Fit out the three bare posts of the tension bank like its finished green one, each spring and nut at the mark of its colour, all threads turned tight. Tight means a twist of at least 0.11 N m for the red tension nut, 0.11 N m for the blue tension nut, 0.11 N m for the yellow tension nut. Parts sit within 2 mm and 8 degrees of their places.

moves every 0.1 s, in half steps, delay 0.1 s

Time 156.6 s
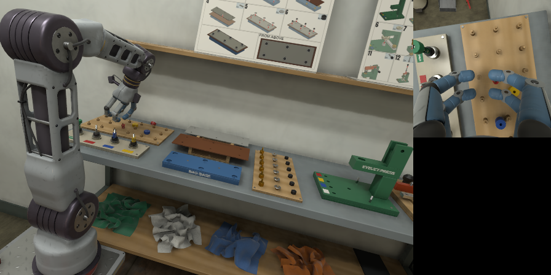C521 R424584482467594510531500595021t518481631i518518630m482519630r482481630e423513387

R501506517
hold
R500500500500500500500
hold
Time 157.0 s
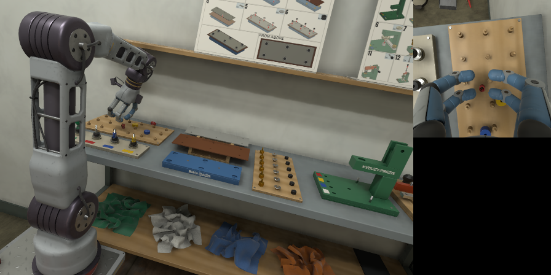C521 R424586486467594510529500596021t518481631i518518630m482519630r482481630e423513389

R500506500
R503518499
R501526498
R501528498
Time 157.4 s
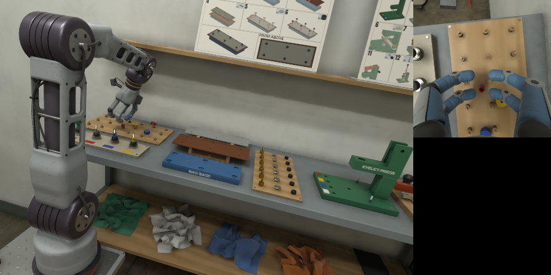C521 R425588486467594510528500596021t518481631i518518630m482519630r482481630e423513390

R500522500
R500516500
R500510500
hold
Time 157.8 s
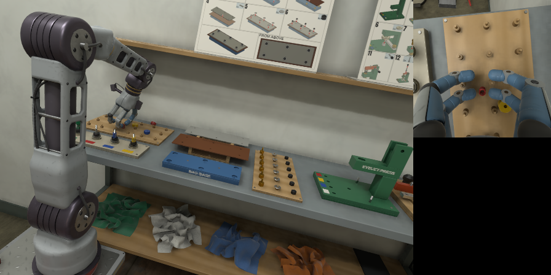C521 R425592486467594509528500596021t518481631i518518630m482519630r482481630e424513391

hold
hold
Rt500505500i500497500m500497500r500503500
R500502500t500507500i500495500m500495500r500505500
hold
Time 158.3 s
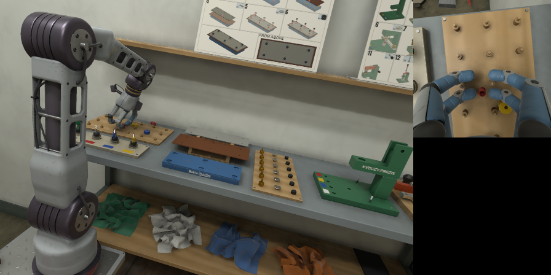C521 R425593486467594510528500596020t518482631i518518630m482518630r482482630e424513391

Rt500504500i500495500m500495500r500505500
Rt500503500i500495500m500495500r500505500
Rt500498500i500499500m500499500r500501500
Rt500499498i500498498m500497498r500503498
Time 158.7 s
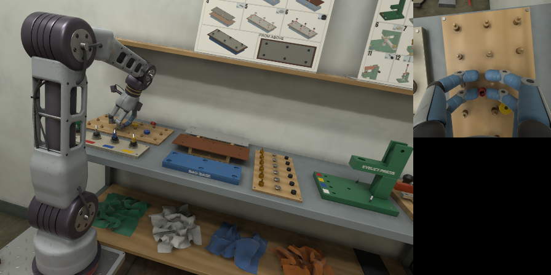C521 R425593486467594510528500596007t518489631i518512630m482513631r482487631e424513391

R500498500t500500498i500498498m500496497r500504497
R499492502t500503498i500496498m500494497r500506497
R499486497
R493474483t500502500
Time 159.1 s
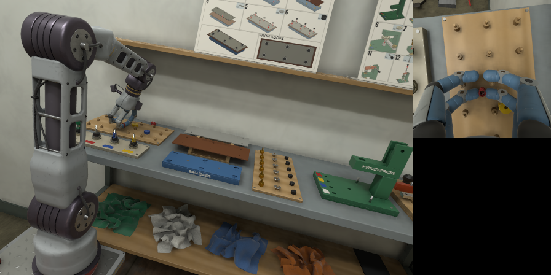C521 R425592486467594510528500596003t518489629i518509628m482512630r482488630e423513390

R483460461500498500500
R469444425500494500500
R460438397500492500500
R454452380500490500500
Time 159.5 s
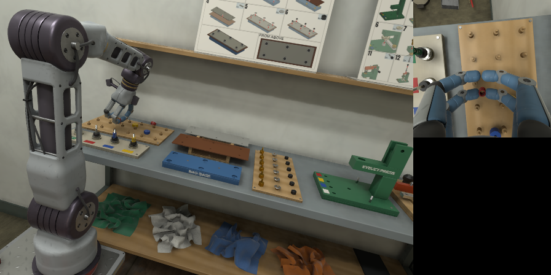C521 R420583475467594509526500597001t518491629i518507628m482512630r482488630e420514375

R453478384500490500500
R464496409498492499500
R476502438
R489504469
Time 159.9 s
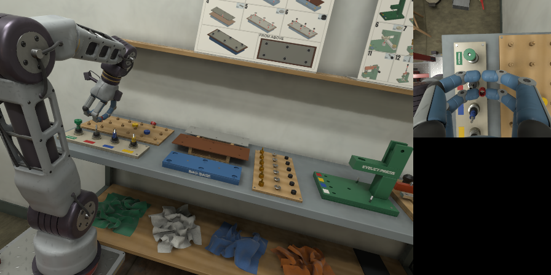C521 R412579455467594508521499598001t518491629i518507628m482512630r482488630e417518356

R495502488499498502500
R500500500
hold
hold
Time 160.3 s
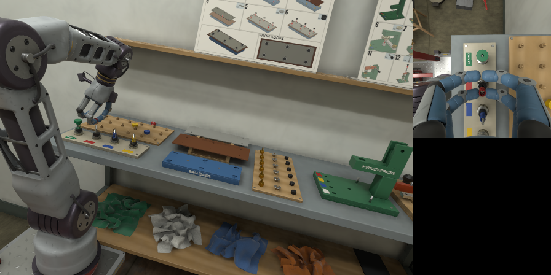C521 R411579452466594507520500598001t518491629i518507628m482512630r482488630e417518355

hold
R502502501
R504506501
R502510501
R500512500
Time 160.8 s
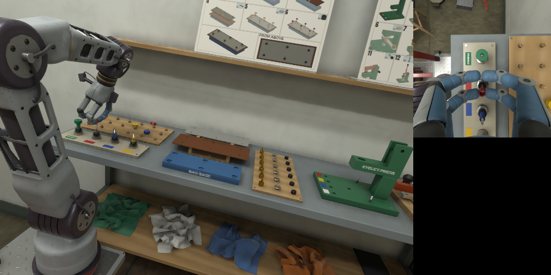C521 R412579452466594507520500598001t518491629i518507628m482512630r482488630e417518355

R501512498
R500514500
R500524500
R500532500
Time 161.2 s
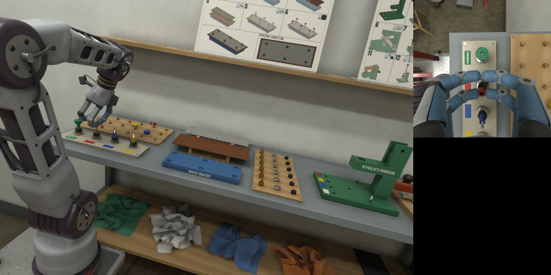C521 R412582452466594507520500598001t518491629i518507628m482512630r482488630e417518355

R500526500
R500514500
hold
hold
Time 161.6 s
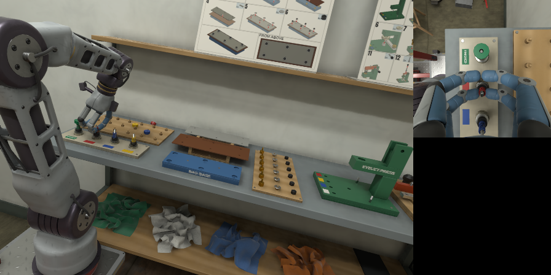C521 R412587452466594507520500598001t518491629i518507628m482512630r482488630e417518356

hold
Rt500499500i500501500m500496498r500504498
R500498500t500496501i500505501m500500499r500500499
Rt500492501i500509502m500505500r500495500
R503496499501502498500t500492502i500510503m500506501r500494501
R512484495497506497500i500507502m500506501r500494501
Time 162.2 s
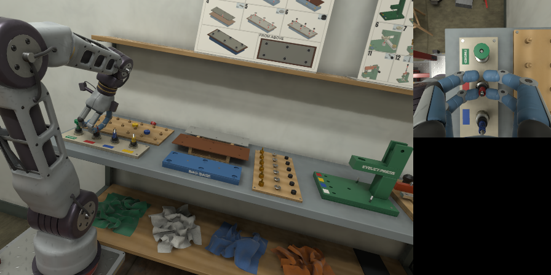C521 R412587452466594507520500598011t518485630i518513629m482515630r482486630e417518355

R524470491494514494500i500504501m500503501r500497501
R547466486489526490500m500501500r500499500
R566468485486538485500
R583480497485544482500
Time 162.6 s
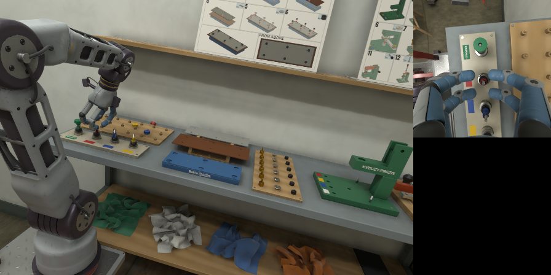C521 R417582450471595506529503596020t518481631i518518631m482519631r482482631e416518354

R589492516483546480500
R594504541485548481500
R598510567488548479500
R602526589490548480500
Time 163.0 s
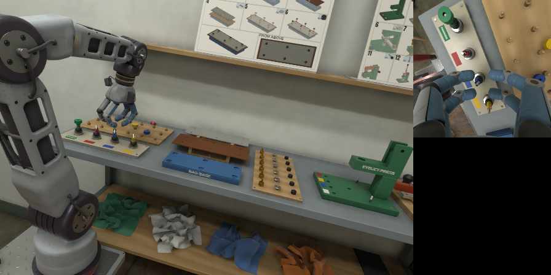C521 R437580455486599503562506578021t518481631i518518631m482518631r482482631e415515366

R598540601492546480500
R576544585495536484500
R550534560497522489500
R526520531501510492500
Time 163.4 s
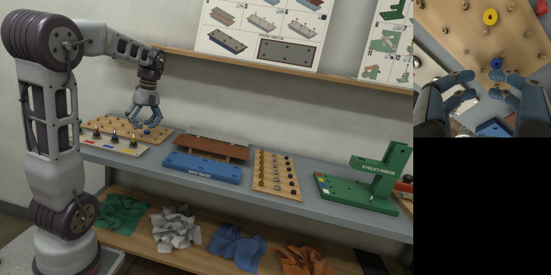C521 R454586471497600500581503559021t518481631i518518631m482518631r482482631e421513383

R511508512501504496500
hold
hold
R497506501t500497500i500503500m500503500r500497500
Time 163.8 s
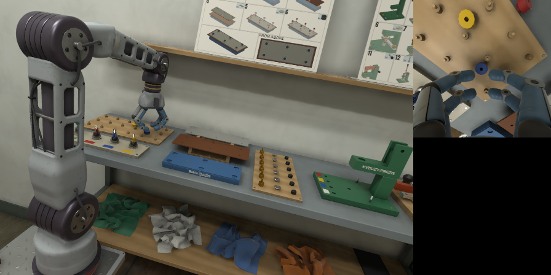C521 R457588475500600500584500555021t518481631i518518631m482518631r482482631e423513388

R499512502t500496500i500505500m500505500r500495500
R499518502i500504500m500504500
R500520500
R500522500r500499500
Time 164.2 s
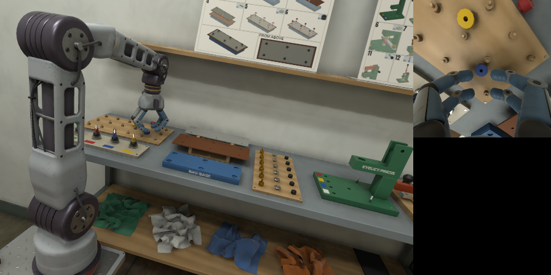C521 R457590475500600500583500555028t518478631i518522631m482522631r482478631e423513388

R500520500
R500516500
R500510500
hold
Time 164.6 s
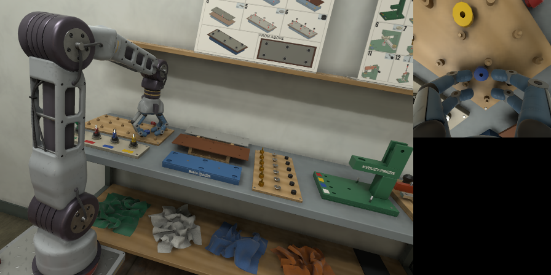C521 R457594475500600500583500555029t518477631i518523631m482523631r482477631e423513388

R500502500
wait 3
Rt500504500i500496500m500496500r500504500
R500502500t500506500i500495500m500495500r500505500
Ri500495500m500495500r500505500
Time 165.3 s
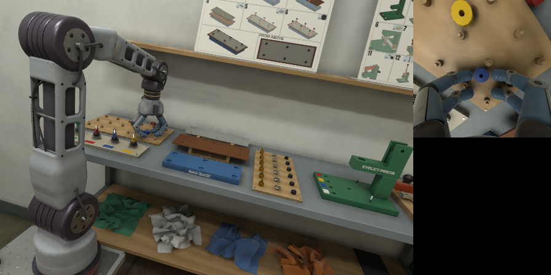C521 R457595475500600500583500555028t518478631i518522631m482522631r482477631e423513389

Ri500495500m500495500r500505500
Rt500499499i500497499m500498499r500502499
Rt500501497i500494496m500495497r500505497
Rt500504496i500490494m500493495r500508495
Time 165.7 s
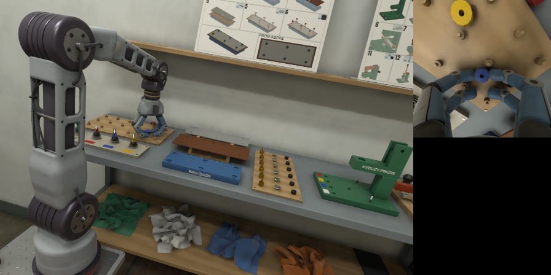C521 R457595475500600500583500555020t518481630i518518631m482516630r482484630e424513389

R500498500t500506497m500492496
R500492500t500507497i500490496m500493497r500507497
R500486500500498500500t500508498i500490497m500495499r500504499
R497478497500490500500r500503500
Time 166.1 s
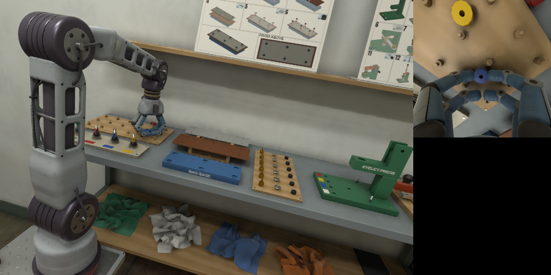C521 R457594475500600500583500555018t518482630i518516630m482507626r482492626e423513388

R491468489500478500500
R482450477500456500500t500505497i500491496m500501501r500499501
R477438467500436500500t500504498i500493497m500503502r500497502
R472442462500424500500t500503499i500494498m500505503r500496503
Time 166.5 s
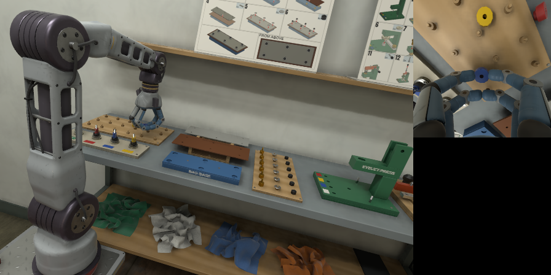C521 R455586472500600500569500572018t518483630i518517631m482507626r482492627e422513385

R471460459500418500500t500502499i500496498r500495502
R469482461500416500500i500496499m500504502r500496502
R470494463500416500500t500502499i500497499m500503501r500497501
R471500467499416502500t500502499m500503501r500498501
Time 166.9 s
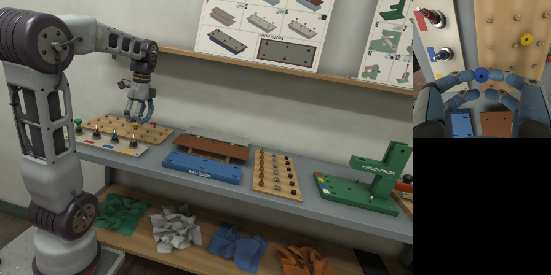C521 R449579464500600501519499598019t518482631i518517631m482512629r482487629e419514375

R472500470499416502500
R473500472500416500500t500503499i500496498m500499500r500501500
R473500474500416500500t500504498i500494497m500497499r500502499
R476500478500416500500t500505497i500493496m500496498r500503498
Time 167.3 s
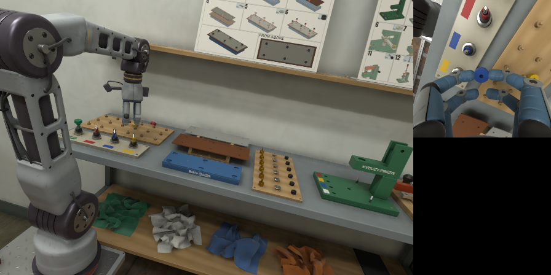C521 R443579458500600500461500592019t518482631i518517631m482513630r482487630e417515368

R476500482499416502500t500505498i500493497
R478500484499416502500
R476500488500416500500
R478498489500414500500t500504498
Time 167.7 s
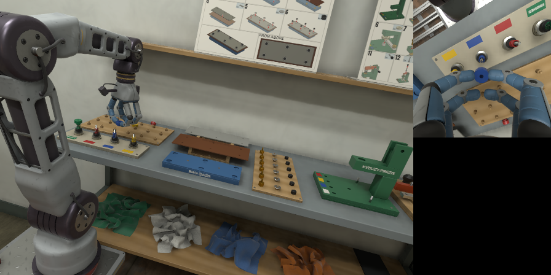C521 R438579454500600500416500555018t518482631i518517631m482510628r482489628e417516363

R480500491500416500500
R479502493499420502500i500494498m500501501r500500501
R480504496501426503500t500503499r500499501
R486508498502444501500i500495498m500502501
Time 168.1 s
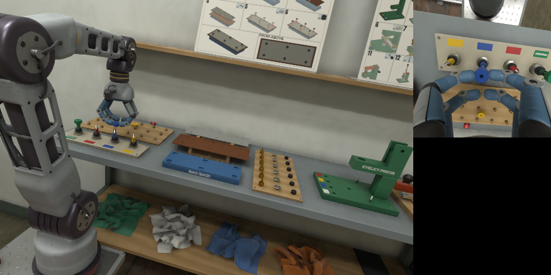C521 R434579452500600500400500500019t518482631i518517631m482510628r482489628e418517360

R492512498500464500500t500502499r500499501
R496510499500482500500i500496498m500502501r500498501
hold
hold
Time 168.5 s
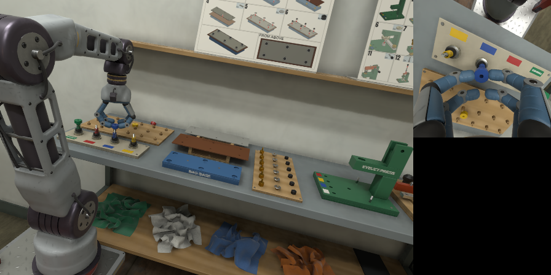C521 R432581452500600500403500477019t518482631i518517631m482512629r482487629e418517359

hold
R500502500i500495498
R500506500m500499500r500501500
R500508500r500501499
R501508498t500504498i500494497m500499499
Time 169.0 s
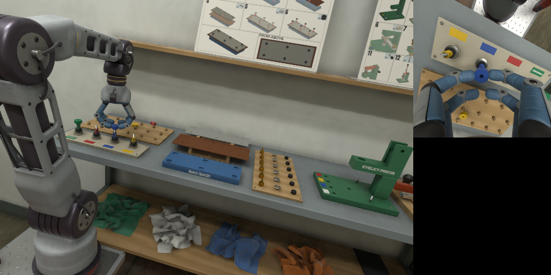C521 R432582452500600500403500477019t518482631i518517631m482512629r482487629e418517359

R501508498r500501499
R500508500
R499508502m500499500r500501500
Ri500494497
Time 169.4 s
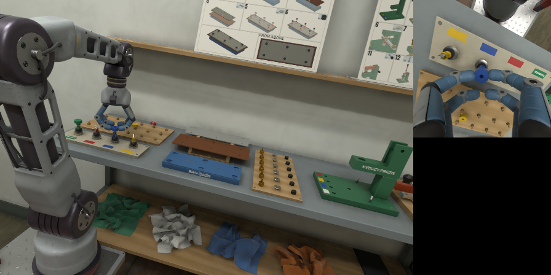C521 R432584452500600500403500477019t518482631i518517631m482512629r482488629e418517359

R500502500501500498500i500493497
hold
hold
R508502502500544500500t500503499i500494498m500501500
